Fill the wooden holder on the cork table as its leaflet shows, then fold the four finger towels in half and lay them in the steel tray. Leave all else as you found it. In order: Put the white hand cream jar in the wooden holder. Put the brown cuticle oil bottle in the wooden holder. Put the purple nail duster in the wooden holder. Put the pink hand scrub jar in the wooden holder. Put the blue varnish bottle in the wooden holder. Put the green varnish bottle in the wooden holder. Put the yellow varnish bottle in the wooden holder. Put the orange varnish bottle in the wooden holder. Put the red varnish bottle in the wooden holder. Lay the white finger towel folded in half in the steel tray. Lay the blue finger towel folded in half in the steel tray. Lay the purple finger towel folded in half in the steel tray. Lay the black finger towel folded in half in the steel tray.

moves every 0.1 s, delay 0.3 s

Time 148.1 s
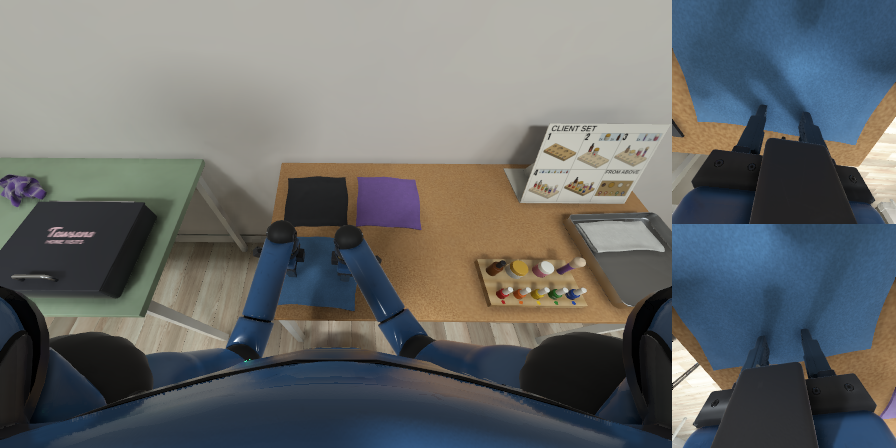C558 R508705331500600500507500600048e547651261 L465705334500600500492500400047e449652256 E500558

R500502500 L500503500
R500503500 L500504500
L500504500
R500502500 L500505500
hold
hold
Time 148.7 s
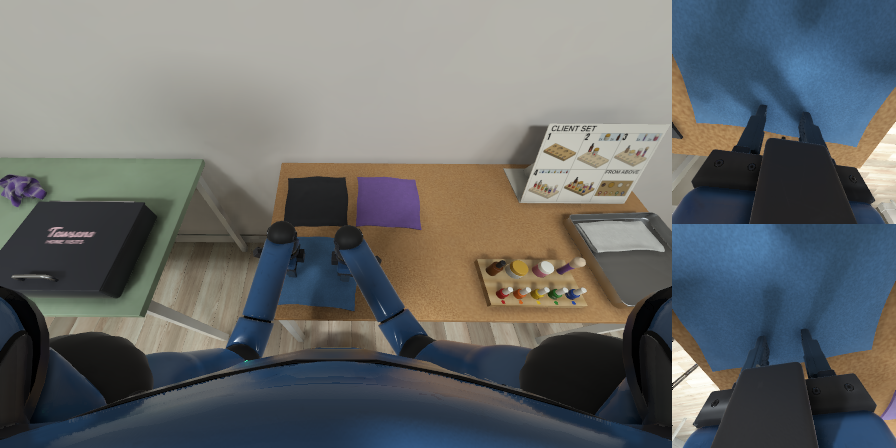C558 R508706331500600500507500600048e547651261 L464706335500600500492500400047e449652256 E500558

R500503500500500500493 L500504500499500500493
hold
R500502500 L500503500500500500500
R500502500499500500504 L500503500500500500504
R500503500500500500497 L500504500500500500507
hold
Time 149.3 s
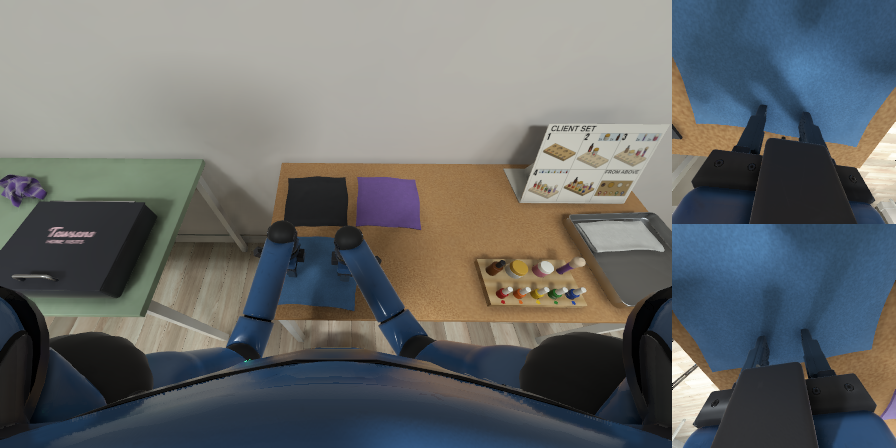C558 R508706332499600500507500600043e547651262 L464706335500600500492500400047e449652257 E500558

R500502500500500499490 L500503500500500500490
hold
L500504500
hold
hold
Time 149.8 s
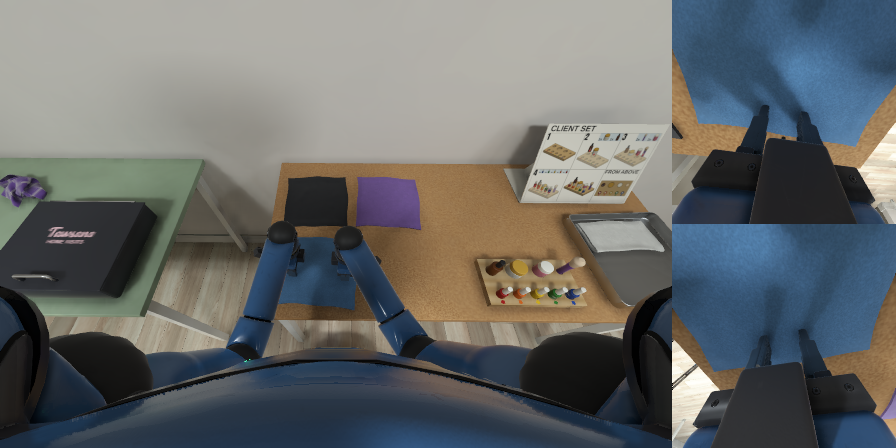C558 R508706331500600501507499600038e547651262 L464706335500600500492500400041e449652257 E500558

hold
R500503501499500500492 L499504500500500500490
hold
R500502500500500500500
hold
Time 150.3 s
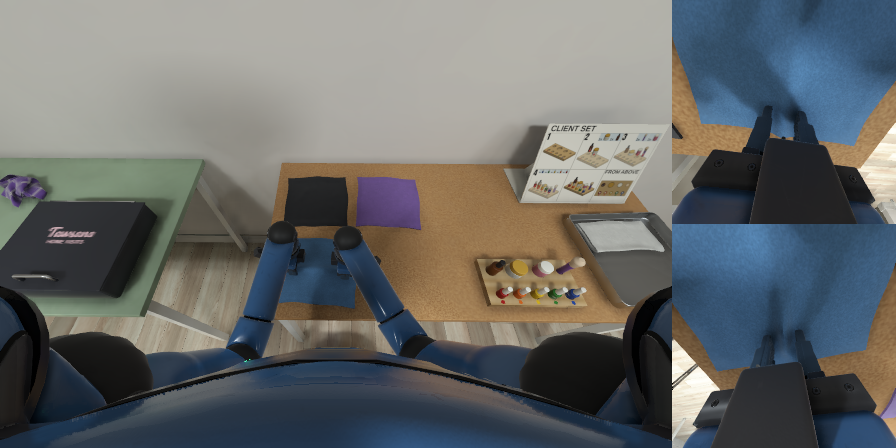C558 R508706331500600501507499600032e547651262 L464706335500600500492500400033e449652257 E500558

hold
L500504500499499500496
R500503501500500500490 L500504500499499500490
L500504500500500500500
R500502500500500500493 L499504500500500500492
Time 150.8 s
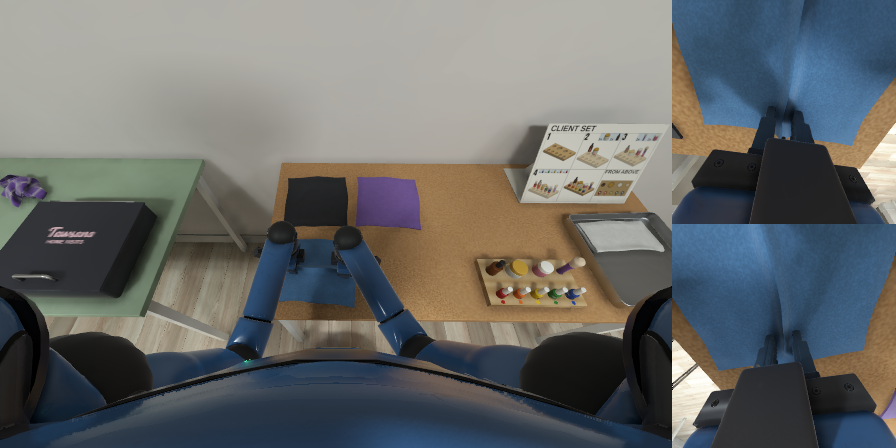C558 R508706331500600500507500600025e547651262 L464706335500600500492500400023e449652257 E500558

hold
L499505500
R500503500
R500503500499500500495 L499504500500500500495
R500503500499500500495 L499504500500500500495
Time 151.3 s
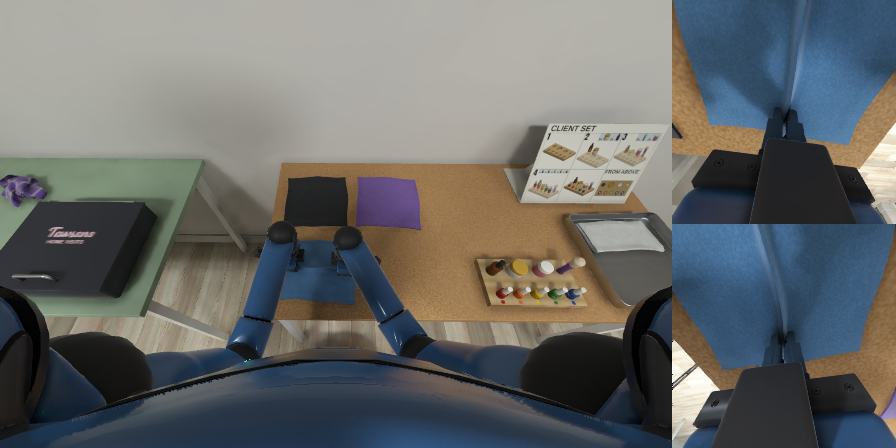C558 R508706331500600501507499600010e547651262 L464706335500600500493500400009e449652257 E500558

hold
hold
hold
R500503500500500500490 L499505499
hold
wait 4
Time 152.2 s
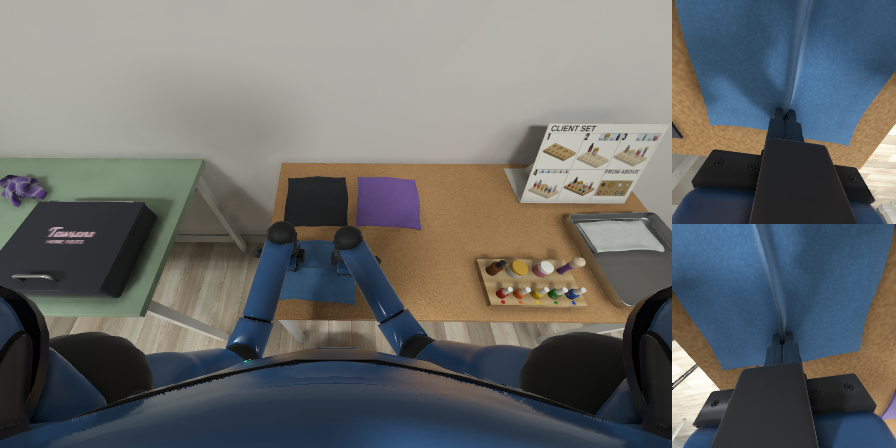C558 R508706332500600500507500600005e547651262 L464706335500600501493501400005e449652256 E500558

R500499500 L499501500
R500494500500500500500 L499496499
R500487501501500500500 L499489499501500500500
R500480500502500499500 L500482499502500500490
R501476499503500499500 L500477499502500500500
R501474500504500499500 L500475499503500500500
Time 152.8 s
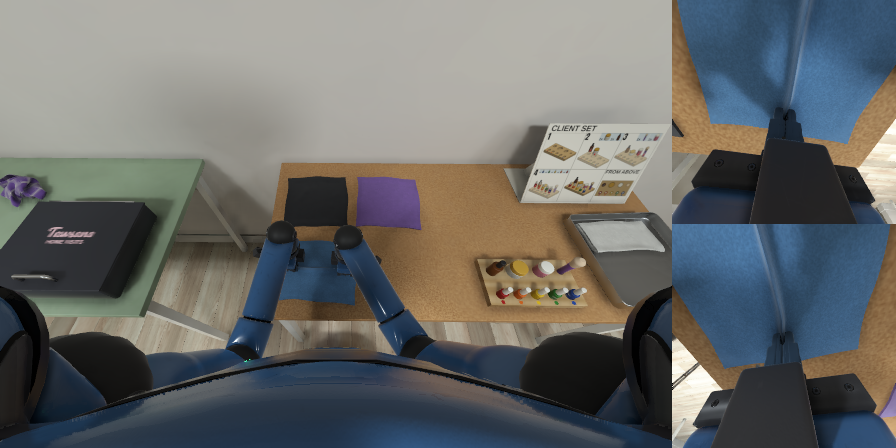C558 R508704331500600501507499600005e547651261 L464704334500600501493501400005e449652256 E500558

R500473501505500499500 L500474500505500500500
R500472502507500499500 L500474501506500500500
R501473502509500499500 L500474502508500500500
R501474502510500499500 L500474502509500500500
R504476505510499499500 L503476504509500499500
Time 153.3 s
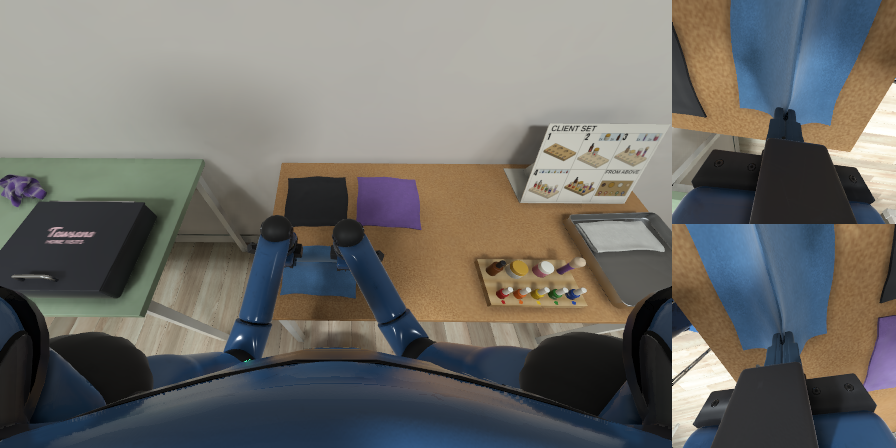C558 R508690331501600509507491599005e547652260 L464691334501600508493508401004e449652254 E500558

R508480510509499500500 L506479506509499499500
R512485515507499500500 L510483510508498500500
R516488518507498499500 L514486514507498500500
R518490520506498499500 L517488517507498500500
R519490520506498500500 L518489517507498500500
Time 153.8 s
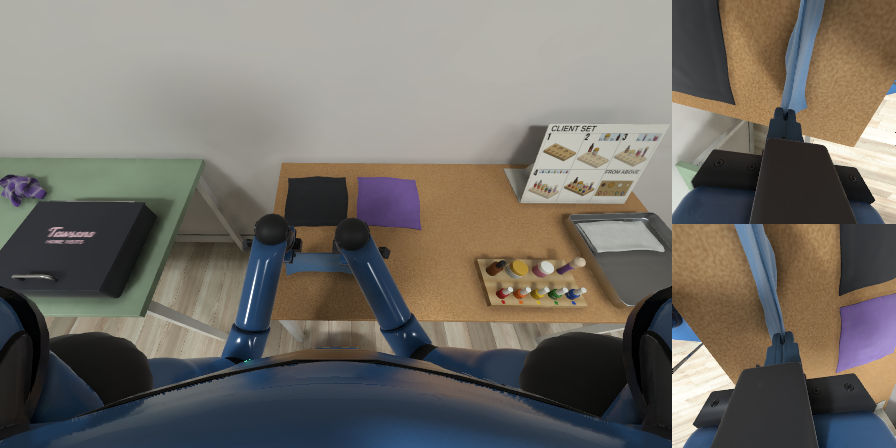C558 R511677335501597525506475597005e548652258 L466678337501597524494524403004e449653252 E500558

R519489520506497500500 L518490517506498500500
R518489519506497499500 L518490517506497500500
R518490519507498499500 L518489517506497500500
R518490520507498499500 L518489517506498500500
R518490520506498500500 L518490517507498500500
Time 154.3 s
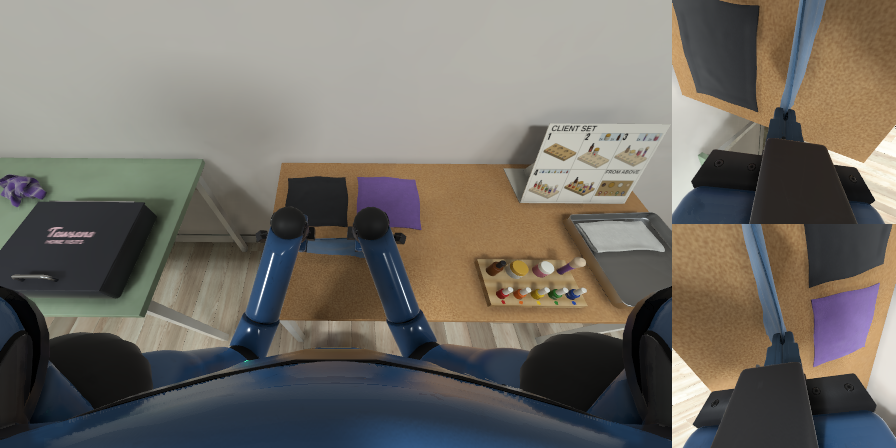C558 R520671346500593536501464593005e549652259 L476672346500594535498535406004e451652257 E500558

R518490519506498500500 L518490517507497500500
R515491516505498499500 L516491515505498500500
R512492514505499499500 L513492512504498500500
R509494510504499500500 L508495508504499499500
R506496506 L505496505
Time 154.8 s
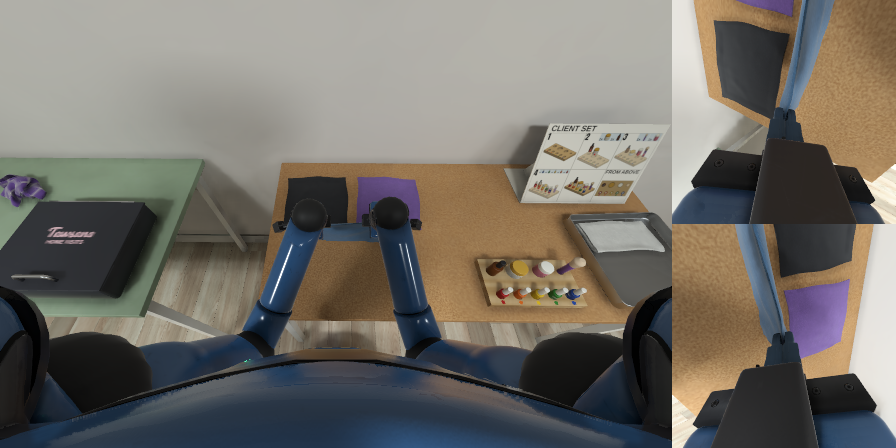C558 R530666356498589546498454589005e550651262 L486666355498589545502545411004e456651263 E500558

L502498501501500500500
hold
L500500500
hold
hold
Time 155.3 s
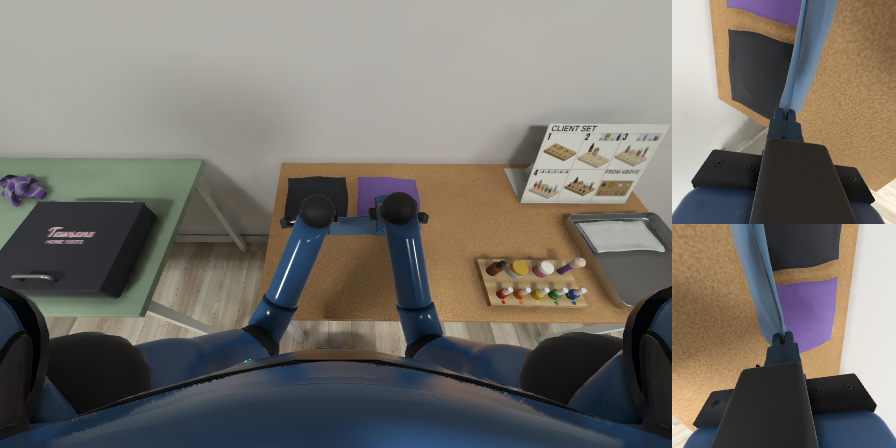C558 R533663360498587549496451587005e551651264 L489664358498587549503549413004e458650266 E500558

hold
hold
hold
hold
hold
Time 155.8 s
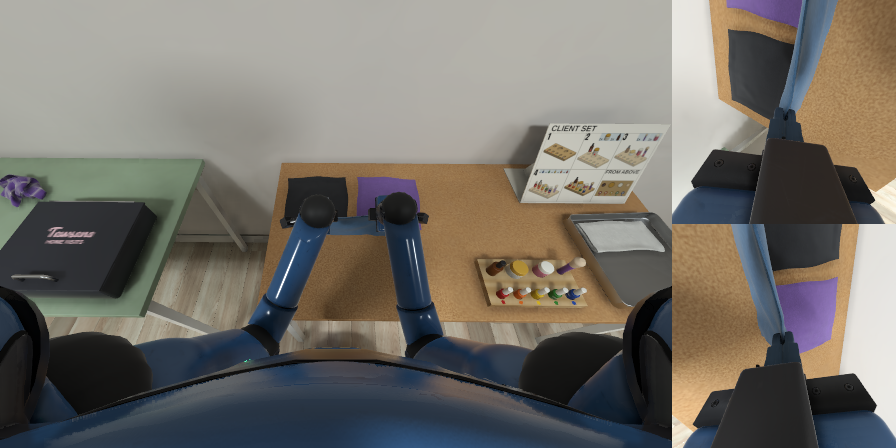C558 R533663360498587549496451587005e551651263 L489664358498587549503549413004e458650267 E500558

hold
hold
hold
hold
hold
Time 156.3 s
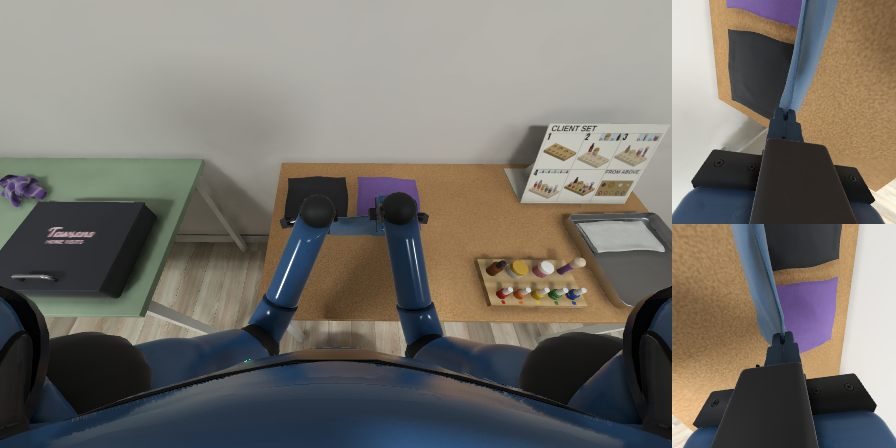C558 R533664360498587549496451587005e551651263 L489664358498587549503549413004e458650267 E500558

hold
B500497500
B500493500
R501500500501500500500 B500488500
B500485500
